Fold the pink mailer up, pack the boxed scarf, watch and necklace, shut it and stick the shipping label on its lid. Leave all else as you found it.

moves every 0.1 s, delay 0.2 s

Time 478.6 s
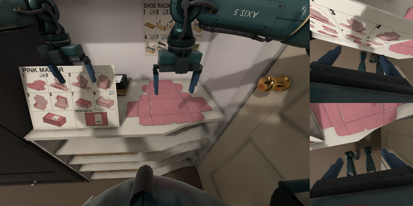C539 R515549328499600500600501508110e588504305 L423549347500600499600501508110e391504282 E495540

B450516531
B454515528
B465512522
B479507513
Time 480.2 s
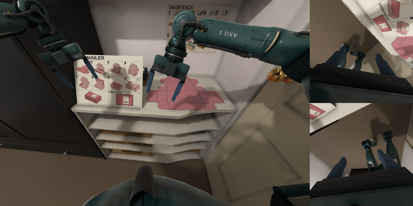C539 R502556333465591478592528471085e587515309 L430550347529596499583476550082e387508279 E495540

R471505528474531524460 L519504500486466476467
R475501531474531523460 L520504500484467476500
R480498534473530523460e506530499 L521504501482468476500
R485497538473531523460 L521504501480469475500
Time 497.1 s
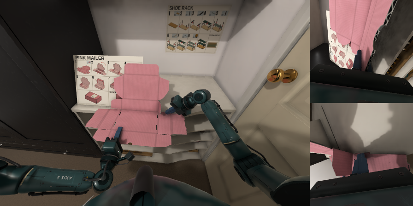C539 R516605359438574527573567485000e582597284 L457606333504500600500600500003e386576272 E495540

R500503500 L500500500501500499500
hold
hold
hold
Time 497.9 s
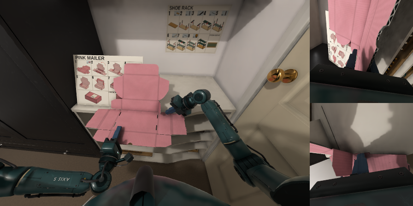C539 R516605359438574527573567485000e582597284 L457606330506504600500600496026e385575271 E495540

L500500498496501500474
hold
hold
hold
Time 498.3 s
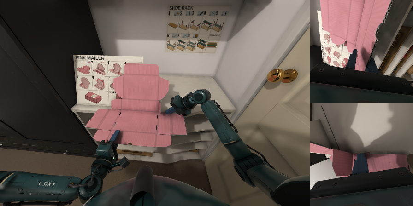C539 R516605359438574527573567485000e582597284 L456606325509516598499599484020e381571268 E495540

hold
hold
R503494504499499500500
R510477510499497502500
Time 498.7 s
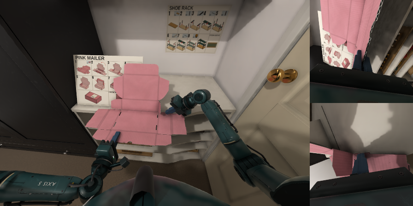C539 R516605359438574527573567485000e582597284 L456606326509515598499599485003e381571268 E495540

R519465518500496504500
R527465524500495507500
R526473531498493507500
R517482539497492506500
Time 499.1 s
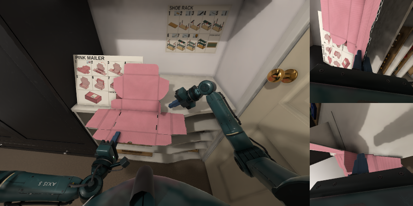C539 R522595364434571524571570488000e583592289 L456606326509515598499599485003e381571268 E495540

R508489541497493505500
R502494537497494503500
R499497532498495502500
R494497527499496501500 L500502500
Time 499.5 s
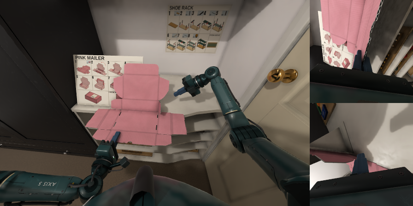C539 R529587380425565512565576493000e581579302 L456606325509515598498599485003e381571268 E495540

R478493514500500500500 L500507500496500500500
R464486499501504499500 L500511501492500500500e500496504
R467477481502505499500 L500513504487500501500
R478469466503504500500 L501514506482500501500
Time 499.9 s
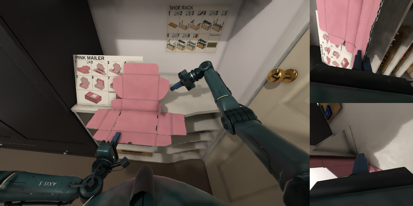C539 R522584389424564509564577494000e572567312 L456608326509518598498598482003e381572268 E495540

R488470454502503500500 L501514509481500501500
R493475446501503500500 L501513511483500501500
R495482444501503500500 L501512515484500501500
R496491445501503500500 L502511518485500501500
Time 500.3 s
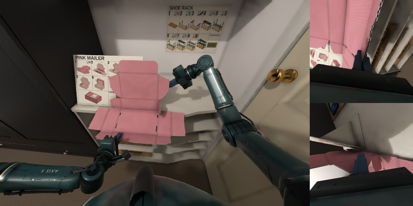C539 R514572373425564516564576493000e574576306 L456613329508540591496592460003e381568271 E495540

R496497454501503500500 L502508521486500501500
R497500465501503500500 L502504523487500500500e506485517
R498501475501502500500 L502500521489500500500e505484516
R499502483501501499500 L502498518491499500500
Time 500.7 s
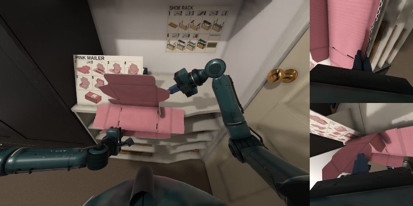C539 R512568352426564522564576491000e580586297 L457617337507558581494581442003e383564276 E495540

R499502488500501499500 L501497515493499500500
R499500493500501500500 L500497511495499500500
R502499496 L501497506
R506499499 L500498503499499500500
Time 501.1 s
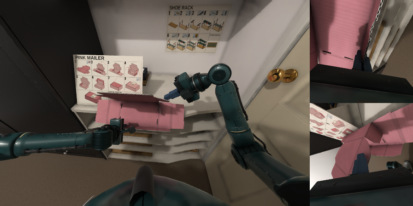C539 R511568345428564525564576491000e582589293 L458616344507567574494574433003e385559282 E495540

R518496503
R534492506
R532492506
R515497503
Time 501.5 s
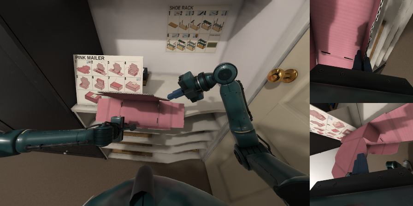C539 R517567345428564525564576491000e584589293 L458615345506568573494573432003e386557283 E495540

hold
hold
hold
R505525495510500496500 L500503501
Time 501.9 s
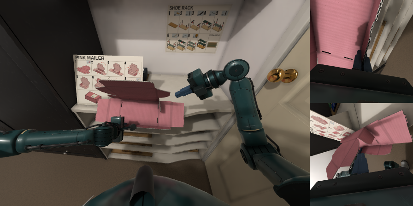C539 R523565347427564525564576491000e588587292 L458615345506568573494573432003e386558283 E495540

R509549489520499493500 L500503501500500500500
R510559485522499493500e515535435 L500503501
R508558484518500494500 L500503501500500500500
R506559482514501495500
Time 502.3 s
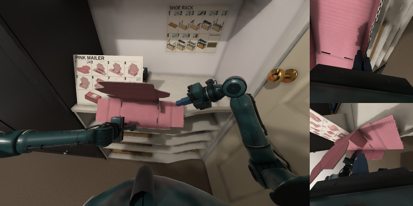C539 R526579343431563536569572505000e592594281 L458616345506567574494574433003e386558283 E495540

R503559481510501496500 L500502501500500499500
R497557482509501497500 L500502501
R488554484510502498500
R472540492508502500500 L500501501
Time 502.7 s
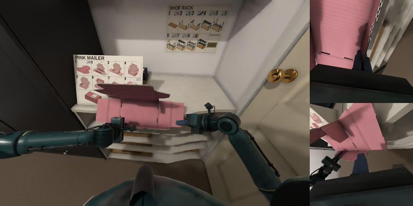C539 R528604336436559549574565518000e595604252 L458616346506566575494575434003e386559283 E495540

R461522503506501501500e466516493
R475494519502499501500e476510523
R493471530498497499500
R491466532496495497500
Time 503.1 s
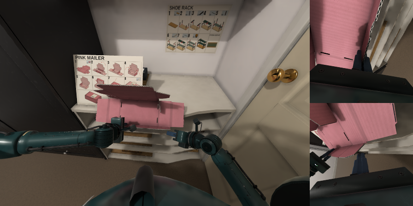C539 R515618334437553556574563524000e586609239 L458616346506566575494575434003e386559283 E495540

R478473526495494495500
R467484517494494494500
R464494508494495493500
R470504499496496494500
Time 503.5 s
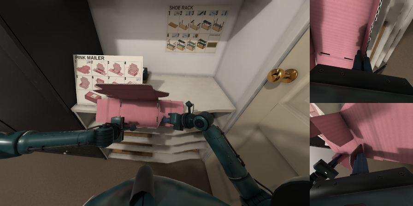C539 R509605347436560548575560526000e580609261 L458616346506566575495575434003e386559283 E495540

R477509494498498496500
R480511492498499497500
R482511492498499498500
R489507495499499499500
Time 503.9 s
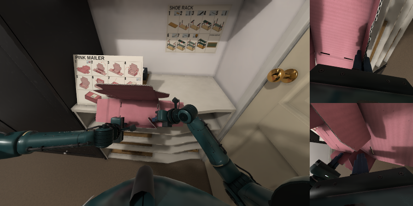C539 R496607346439567542579555527000e572607272 L458616346506566575495575434003e386559283 E495540

R501501499
R524490507501501503500
R546481514502500504500
R553479514499493500500
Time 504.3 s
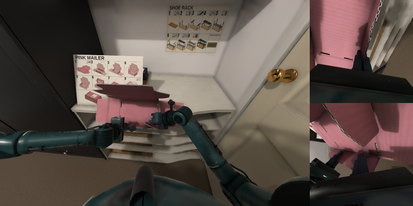C539 R494609345439568540579555527000e569608272 L458616346506566575494575434003e386559283 E495540

R549480512495484494500
R548481510493480491500
R548482509494482491500
R548485512496489494500
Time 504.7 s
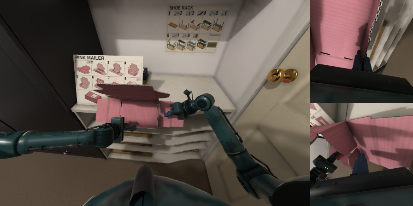C539 R516600350436572528576553537000e583601278 L458616346506566574494575434003e386559283 E495540

R548490514498496498500e516484507
R549492515
R546496517
R529512525
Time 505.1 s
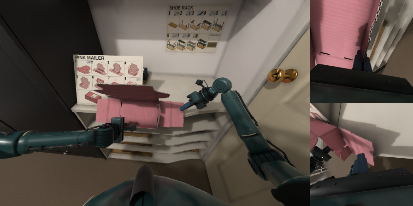C539 R538594355438577515574551545000e592590286 L458616346506567574494575434003e386559283 E495540

R511526530
R502522521
hold
hold
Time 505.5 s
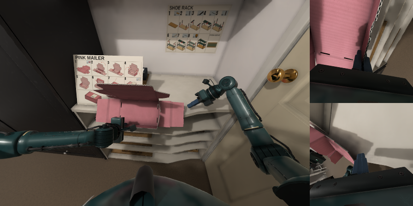C539 R548600366437577515573551545000e594586288 L458616346506567574494575434003e386559283 E495540

hold
hold
hold
R479500502
R462499499501500500515
